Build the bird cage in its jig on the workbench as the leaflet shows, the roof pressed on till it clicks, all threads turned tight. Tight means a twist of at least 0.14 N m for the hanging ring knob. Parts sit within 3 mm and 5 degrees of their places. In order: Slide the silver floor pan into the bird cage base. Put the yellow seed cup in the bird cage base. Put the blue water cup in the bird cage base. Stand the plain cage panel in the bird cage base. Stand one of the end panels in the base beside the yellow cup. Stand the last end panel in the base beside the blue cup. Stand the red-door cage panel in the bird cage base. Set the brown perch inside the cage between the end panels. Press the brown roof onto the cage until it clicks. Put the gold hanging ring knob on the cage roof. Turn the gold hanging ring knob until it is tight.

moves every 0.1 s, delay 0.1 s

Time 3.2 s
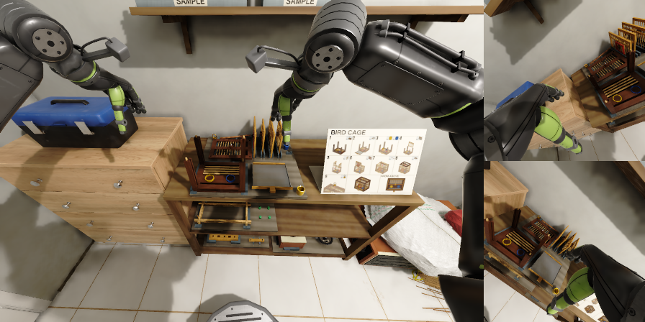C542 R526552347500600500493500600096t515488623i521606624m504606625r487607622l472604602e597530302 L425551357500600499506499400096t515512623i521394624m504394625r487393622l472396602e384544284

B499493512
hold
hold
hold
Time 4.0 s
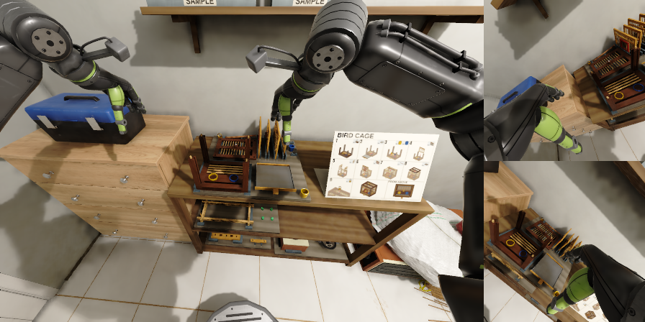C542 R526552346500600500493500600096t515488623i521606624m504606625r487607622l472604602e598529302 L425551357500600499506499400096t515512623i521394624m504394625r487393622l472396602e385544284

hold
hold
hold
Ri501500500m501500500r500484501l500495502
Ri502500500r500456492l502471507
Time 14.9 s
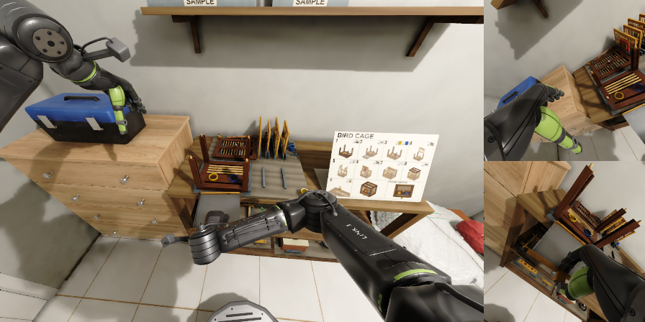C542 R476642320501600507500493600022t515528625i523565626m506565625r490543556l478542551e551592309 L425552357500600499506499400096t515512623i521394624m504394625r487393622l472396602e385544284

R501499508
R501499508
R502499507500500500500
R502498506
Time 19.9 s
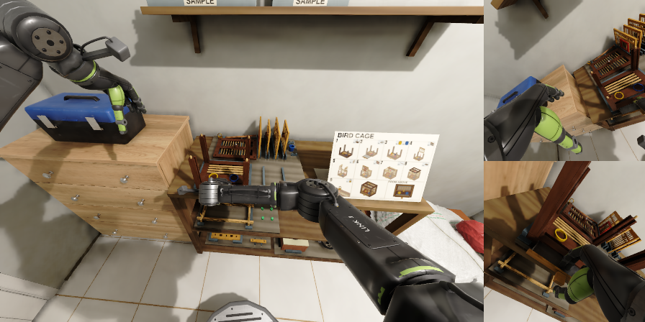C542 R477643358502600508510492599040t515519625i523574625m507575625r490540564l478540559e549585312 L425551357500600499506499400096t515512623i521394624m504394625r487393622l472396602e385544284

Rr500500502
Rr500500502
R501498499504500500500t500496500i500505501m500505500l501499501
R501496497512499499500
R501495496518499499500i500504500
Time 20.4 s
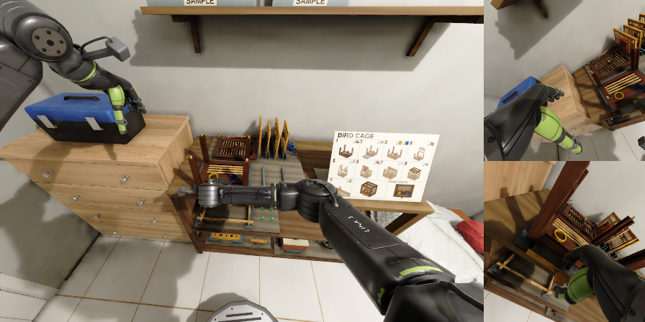C542 R477643358502599513510487599045t515517625i523577626m507577626r490540566l479539559e549585312 L425551357500600499506499400096t515512623i521394624m504394625r487393622l472396602e385544284

R501495496521499499500
R501496499517499499500e497503498
R501498504510499500500e497499500
R502498509505500500500
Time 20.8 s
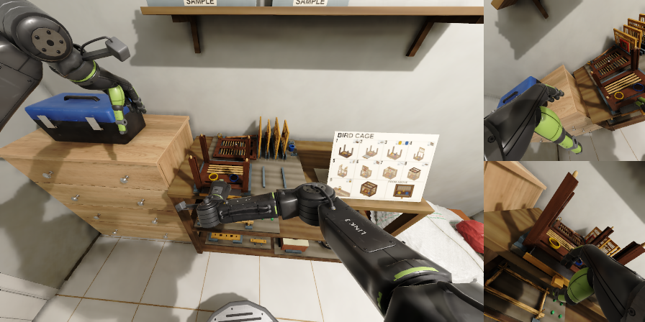C542 R477641359503592538508462592049t515515625i523579625m507579626r490540566l479539560e549587311 L425551357500600499506499400096t515512623i521394624m504394625r487393622l472396602e385544284

R502499511
R502499512
R502500512
R502500511
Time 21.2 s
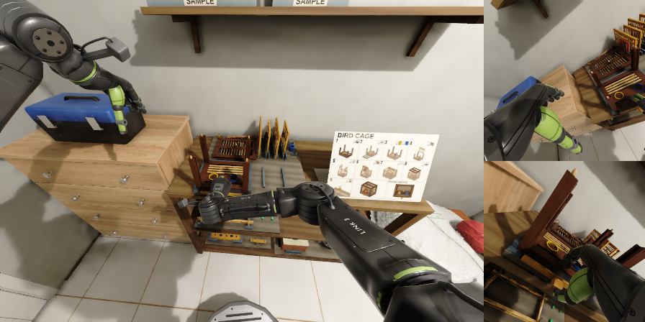C542 R477641364504591540508459591050t515514625i523579625m507579626r490540566l479539560e548587311 L425552357500600499506499400096t515512623i521394624m504394625r487393622l472396602e385544284

R502499511
R502499509t499500500
hold
hold
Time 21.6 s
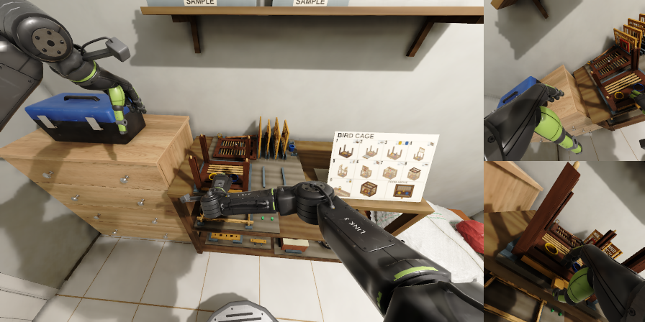C542 R478641368504591540508460591050t515513625i523579625m507580626r490540566l479539560e548586311 L425552357500600499506499400096t515512623i521394624m504394625r487393622l472396602e385544284

Rt500501499
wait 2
R504493488500499500500t501503500i500499500m500498499 L504503494500509500500
R510489476499497500500t501508500i500496500m500496499r500500499l500500498e517495504 L506507490500519500500
R524489471497493501500t501513499i500493500m499493499r500500497e537492505 L508511485500526500500
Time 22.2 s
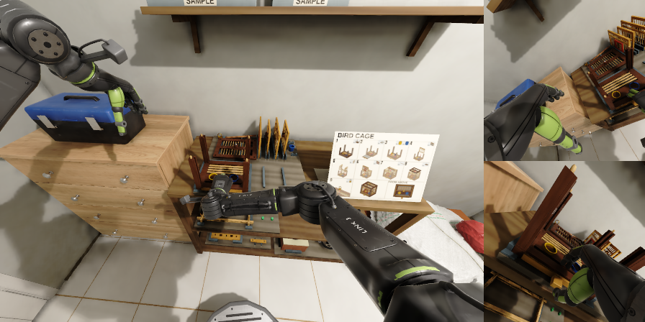C542 R479639363503592540506460591046t515517624i523578625m507578625r490540566l479539559e552585312 L426553355500600499492499400096t515512623i521394624m504394625r487393622l472396602e384546282

R538492472496489502500t501515498i500492499m499492499l501500497e555490502 L509512483500531500500
R546493472495488502500t499496501i500501500m500501501r500500501l500500501e563489497 L511514483500533500500
R547493473494487501500e563486492 L511514484500533500500
R547495473494487501500e562484487 L510515483499534500500
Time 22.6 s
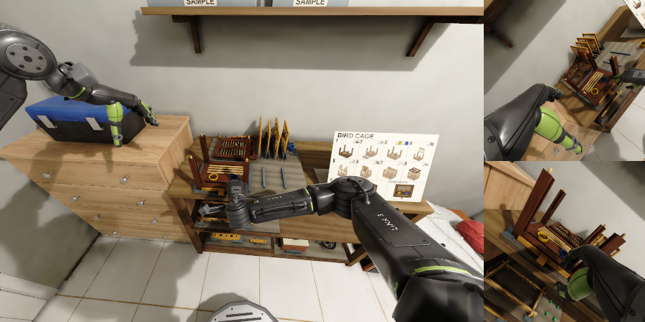C542 R494636353495594535493465593034t515524624i523573625m506574625r490540564l479539558e570582312 L430559349500600499453499412096t515512623i521394624m504394625r487393622l472396602e380550279

R546494473495488501500r500500501e560482482 L508514483499534500500
R545493472495488501500e559481476 L509514483500534500500
R545494472494487500500e556480470 L510513483500534500500
R546494472494487500500e554478464 L510514483500534500500
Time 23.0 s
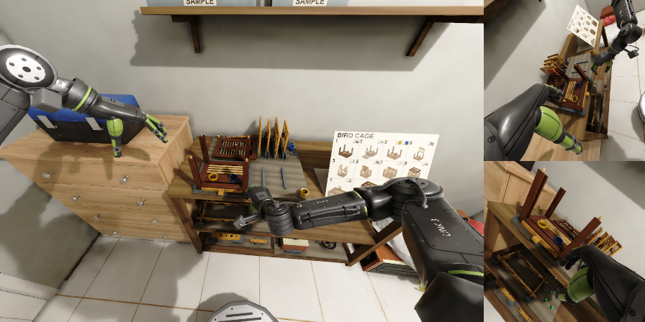C542 R512634341488596527476471593044t514517625i523576625m506576626r490540566l478539559e596575304 L433565342499600499415499447096t515512623i521394624m504394625r487393622l472396602e379555277

R545494472495488500500e550476460 L510513485500532500500
R544494473495489500500e545475456 L508511487500526500500
R544494472495489499500 L505508490500519500500
R543494472495488499500 L503503494500510500500
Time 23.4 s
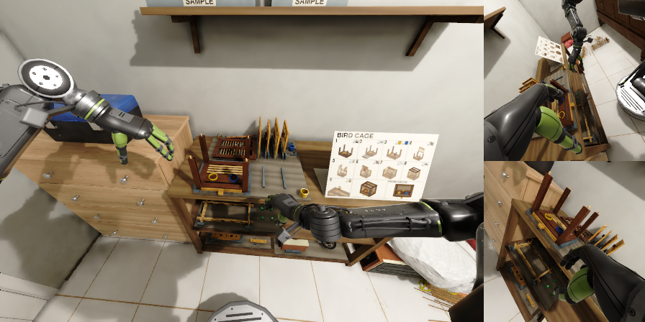C542 R531632329485597517459478589044t514517625i523576625m506576626r490540566l479539559e618565286 L436571337500600500401500487096t515512623i521394624m504394625r487393622l472396602e381559280

R542494472495488499500
R539494474496490499500 L500499499
R536494476497491498500
R534494476497491498500
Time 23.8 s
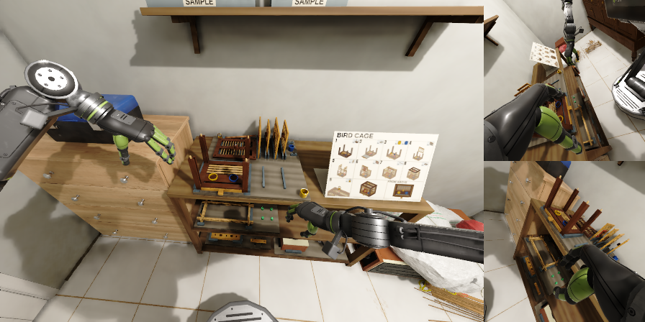C542 R549630317485598509445484582044t514517625i523576625m506576626r490540566l479539559e631557261 L437571336500600500400500493096t515512623i521394624m504394625r487393622l472396602e382559281

R533495476497492498500
R534495475497492497500e503496451
R537494472498492496500e499491451
R539493470498492495500e495489449 Le500499501
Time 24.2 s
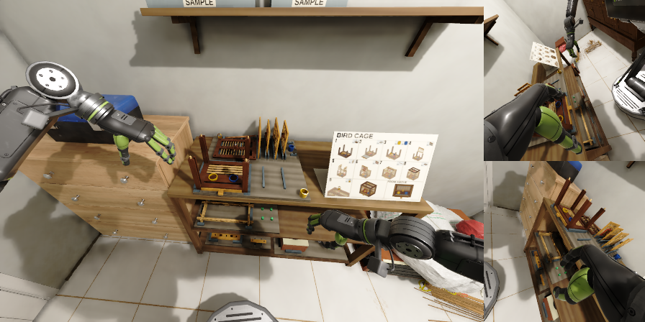C542 R567628305488599503434490575044t514517625i523576625m506576626r490540566l479539559e633554231 L437572336500600499400500493096t515512623i521394624m504394625r487393622l472396602e382560281

R539493469498493495500e491492449
R538493468499493495500
R538492468500493495500
R536493470499494495500
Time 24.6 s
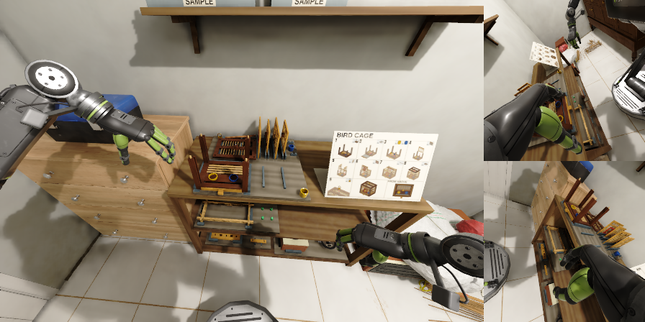C542 R582625293495600501428495569044t514517625i523576625m506576626r490540566l479539559e629551215 L437571336500600499400500493096t515512623i521394624m504394625r487393622l472396602e382559282

R530494475499495495500
R521496482
R511498491500498498500
hold
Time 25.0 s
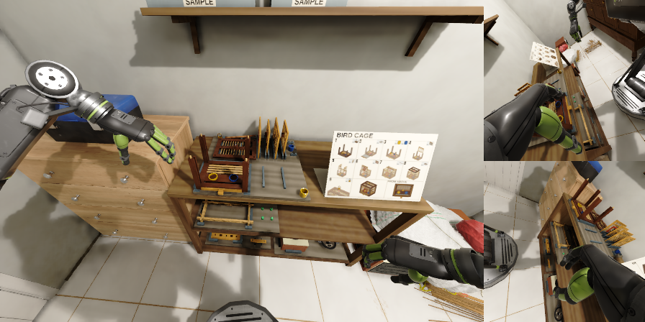C541 R594623284500600501424500565044t514517625i523576625m506576626r490540566l479539559e623549201 L437571336500600500400500493096t515512623i521394624m504394625r487393622l472396602e382559282

hold
hold
hold
hold
L499499499
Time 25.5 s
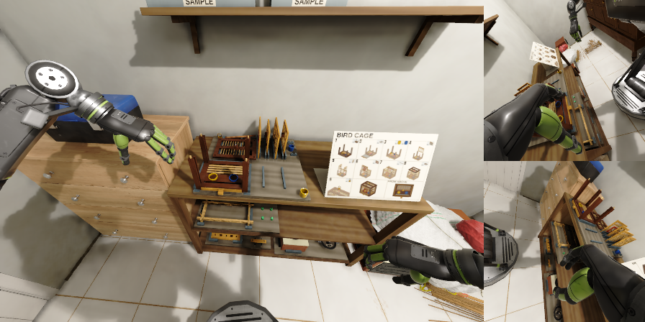C542 R594623284501600501423500564044t514517625i523576625m506576626r490540566l479539559e623549200 L437571336500600500400500493096t515512623i521394624m504394625r487393622l472396602e382559282

R499500499
L499499499
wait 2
B501500501
B508499505
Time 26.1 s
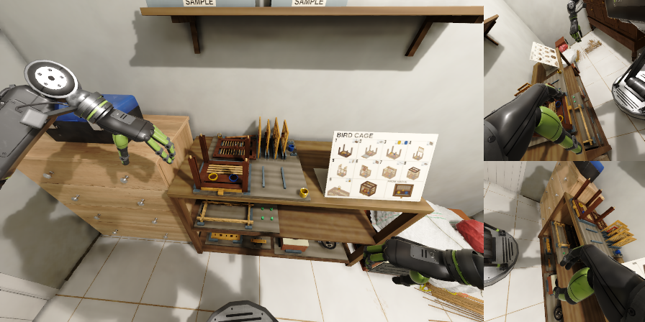C541 R594623284501600500423500564044t514517625i523576625m506576626r490540566l479539559e623549200 L437571336500600500400500493096t515512623i521394624m504394625r487393622l472396602e382559282

B519498512
B530497520
B540496527
B549496533
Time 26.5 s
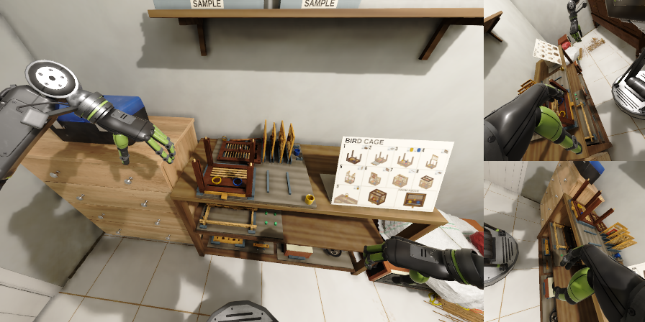C541 R594623285501600501423500564044t514517625i523576625m506576626r490540566l479539559e623549202 L437571337500600500400500493096t515512623i521394624m504394625r487393622l472396602e382559284

B554496536
B557495538
B556495538
B554496537
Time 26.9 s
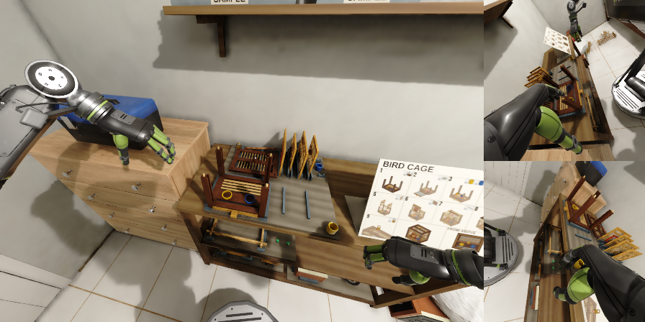C542 R594623283501600500423500564044t514517625i523576625m506576626r490540566l479539559e622549200 L436571336499600499400499493096t515512623i521394624m504394625r487393622l472396602e381559281

B548496533
B541496528
R499498497 B532497521
B521498514
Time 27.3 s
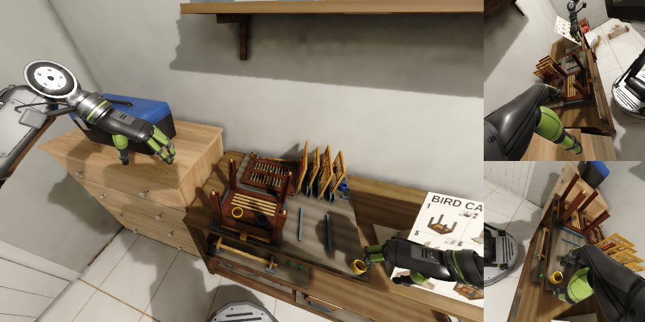C542 R594623283501600500423501564044t514517625i523576625m506576626r490540566l479539559e622549196 L437571336500600499400499493096t515512623i521394624m504394625r487393622l472396602e382559279

B509499507
hold
hold
hold
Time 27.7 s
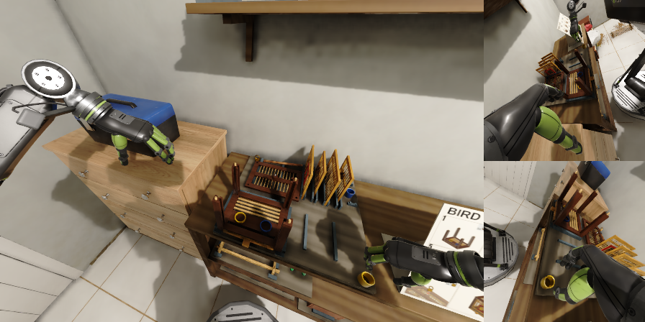C541 R594623283501600501423500564044t514517625i523576625m506576626r490540566l479539559e622549200 L437571336500600500400500493096t515512623i521394624m504394625r487393622l472396602e381559281

hold
hold
hold
hold
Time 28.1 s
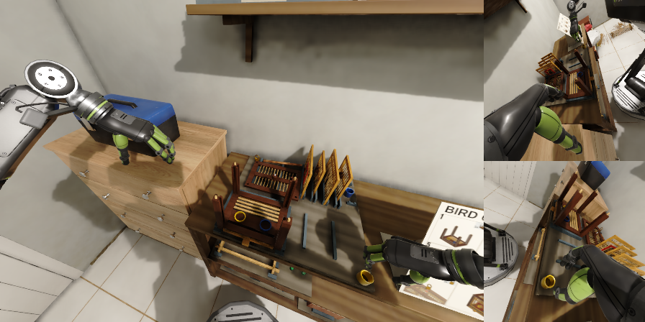C542 R594623283501600500423500564044t514517625i523576625m506576626r490540566l479539559e623549200 L437571336500600499400500493096t515512623i521394624m504394625r487393622l472396602e382559281

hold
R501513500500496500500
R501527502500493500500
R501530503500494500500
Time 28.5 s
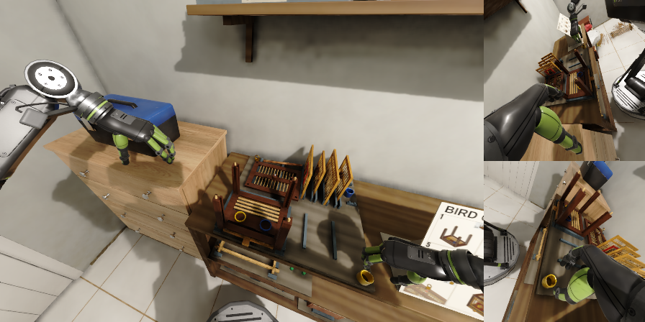C541 R594629284501600500420500560044t514517625i523576625m506576626r490540566l479539559e625550204 L437571336500600500400500493096t515512623i521394624m504394625r487393622l472396602e382559282

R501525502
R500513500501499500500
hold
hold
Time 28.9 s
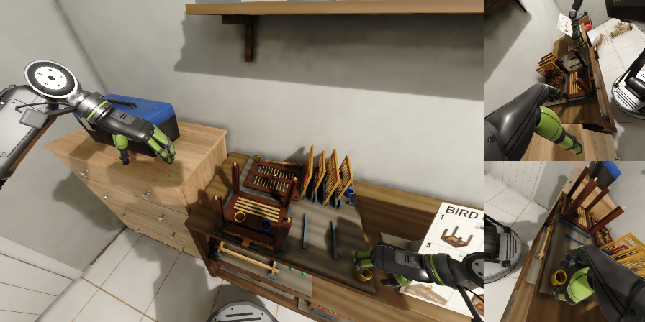C542 R594636285500600501418500558044t514517625i523576625m506576626r490540566l479539559e626552208 L437571336499600499400499493096t515512623i521394624m504394625r487393622l472396602e381559281

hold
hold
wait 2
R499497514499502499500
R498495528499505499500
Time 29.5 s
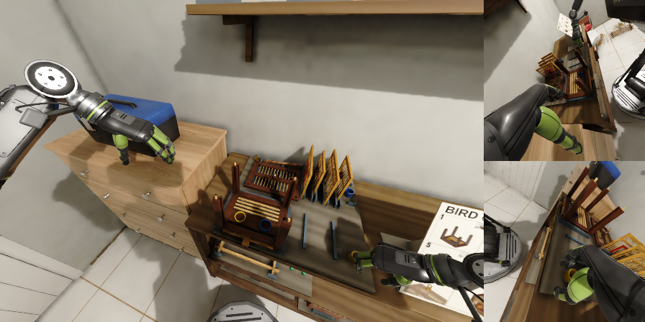C542 R595636285501600501418500558044t514517625i523576625m506576626r490540566l479539559e626552208 L437571336500600499400499493096t515512623i521394624m504394625r487393622l472396602e382559282

R499498532500505500500
R500502528501505500500
R500502516
hold
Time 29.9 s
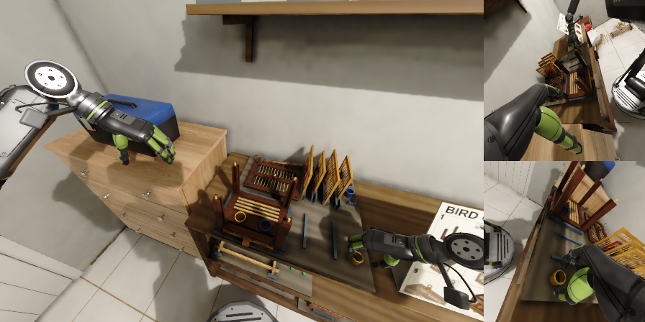C542 R594636298501600500423501564044t514517625i523576625m506576626r490540566l479539559e631552220 L437571336500600499400499493096t515512623i521394624m504394625r487393622l472396602e382559281

hold
hold
R499499499
hold
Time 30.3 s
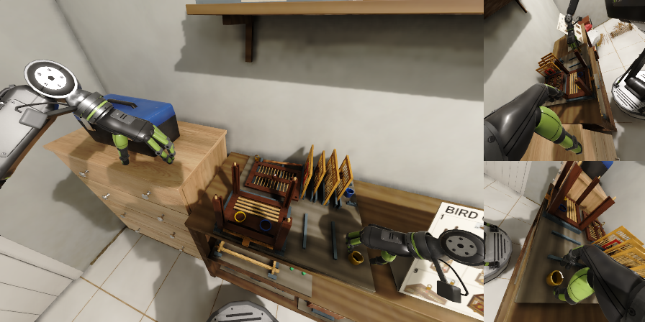C541 R594636298501600501423500564044t514517625i523576625m506576626r490540566l479539559e631552220 L437571336500600500400500493096t515512623i521394624m504394625r487393622l472396602e382559282

hold
hold
hold
R500506499
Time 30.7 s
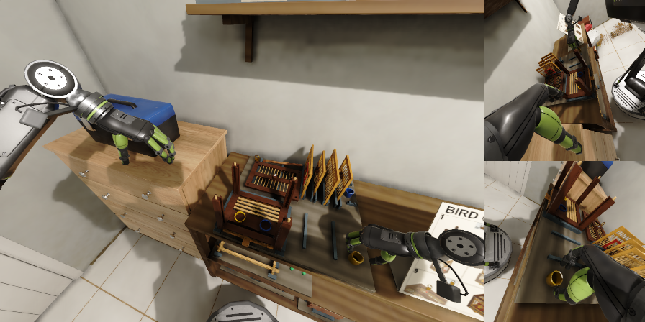C542 R594636298501600501423500564044t514517625i523576625m506576626r490540566l479539559e631552220 L437571336500600499400499493096t515512623i521394624m504394625r487393622l472396602e382559281

R500514500
R500517500500501500500e503504509
R499515500e502505508 Le501501501
R499509499
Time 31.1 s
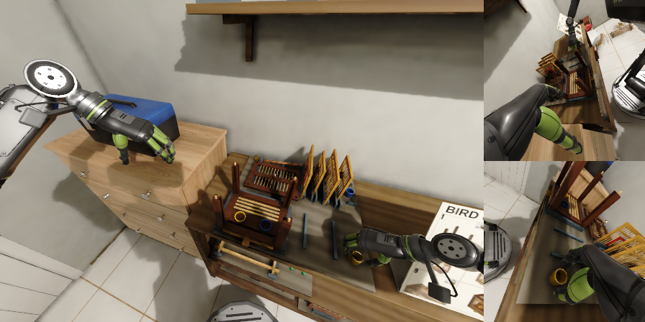C542 R594641298501600500424501565044t514517625i523576625m506576626r490540566l479539559e632553223 L437571336500600499400499493096t515512623i521394624m504394625r487393622l472396602e382558281

hold
hold
hold
hold
R500499499
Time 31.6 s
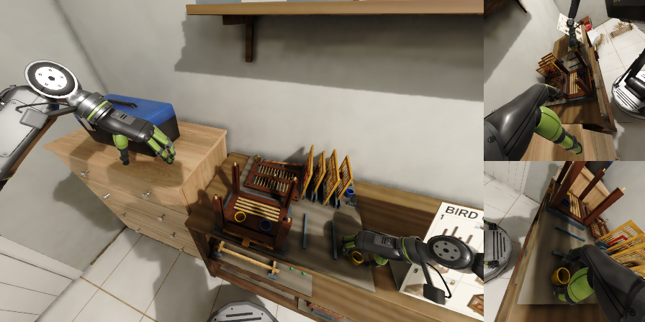C542 R594643299501600501424501565044t514517625i523576625m506576626r490540566l479539559e632554224 L437571336500600499400500493096t515512623i521394624m504394625r487393622l472396602e382559282

Rt501506500i500495500m500494500
hold
Rt500506500i500495500m500494500
Rt500506500i500495500m500494500
Ri500495500m500494500
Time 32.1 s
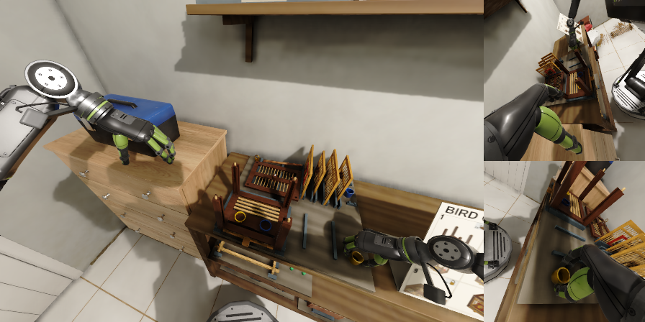C542 R594643298501600501424501565032t515523625i523571625m506570626r490540566l479539559e632554224 L437571336500600499400499493096t515512623i521394624m504394625r487393622l472396602e382559282

Rt500502500i500495500m500494500
Rt500504499i500499500m500498499
Rt501510497i500498499m500496498r500500499l500500499
Rt501516496i499496499m500494497r500500497l501500497
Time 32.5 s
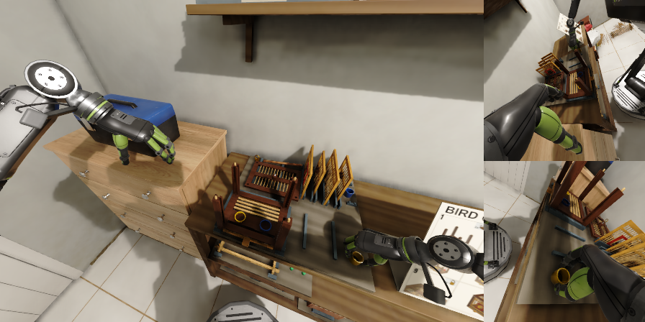C542 R594643298501600501424501565028t515525625i524568626m507568626r490540566l478539559e632554224 L437571336500600499400500493096t515512623i521394624m504394625r487393622l472396602e382559282

Rt501516496i499494498m499493497
Ri499493498m499492497r500500497l501501497
Rr500500497l501501497
hold
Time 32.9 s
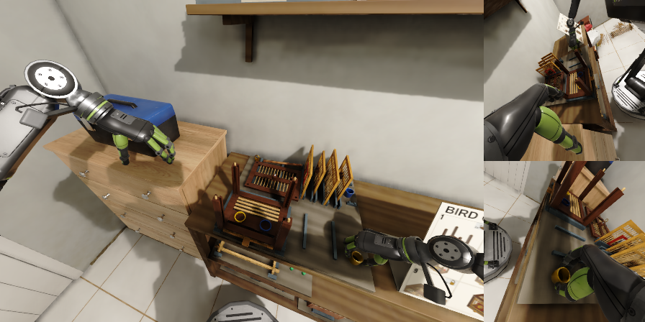C542 R594644298501600501424501565026t515526624i523568625m506567625r490540562l479540555e632554224 L437571336500600499400499493096t515512623i521394624m504394625r487393622l472396602e382559282

Rr500500497l500500498
hold
R499492499r500501497l500500498
R499481500
R490476503
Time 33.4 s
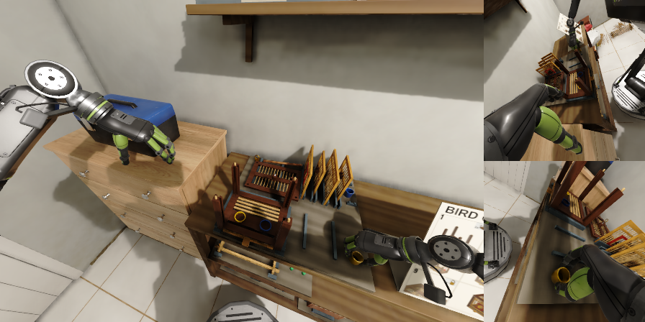C542 R594641298501600501424500565026t515526624i523568625m506567625r490540558l479540553e631553222 L437571336500600499400499493096t515512623i521394624m504394625r487393622l472396602e382559282

R474479510499500499500t500515496r499501499l500501499
R460484516498500499500
R454490520497500499500
R452493521497500499500r500501499l500501499
